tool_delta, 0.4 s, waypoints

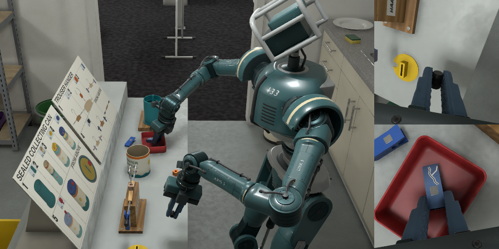R -121 1070 1751, -30 93 23, 61 0 79, 22. L -39 993 1177, -34 94 1, 94 34 -1, 14. Base. Camera 1104, 0 49 87, 100 -1 0

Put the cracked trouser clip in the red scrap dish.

R497501503500496500515 L500500500500500500486 B500500500
